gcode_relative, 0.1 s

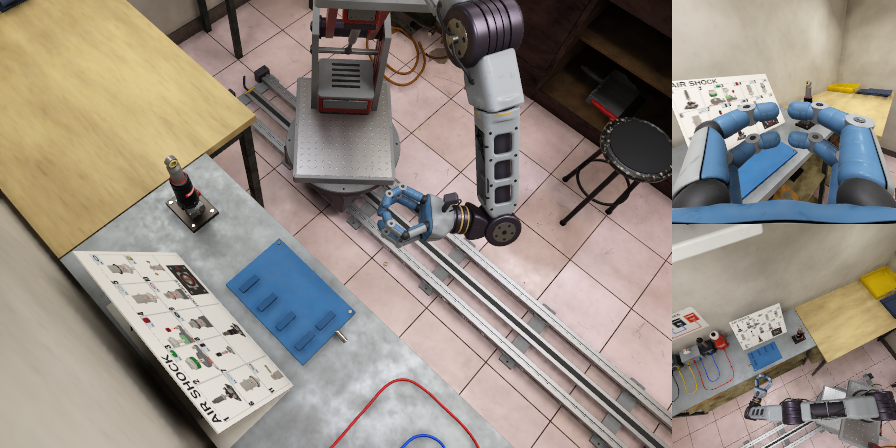R 729 12 1039, -1 -100 10, -100 1 -1, 8, tips 18 -12 130, 18 12 131, -18 12 130, -18 -12 131. Base. Camera 1168 -122 1907, -43 5 -90, 0 100 6

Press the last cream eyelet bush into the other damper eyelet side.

G91 G1 X0.0 Y0.0 Z0.0 A0.0 B0.0 C0.0 S7.9
M100 (base) -3.2 -4.0 0.0
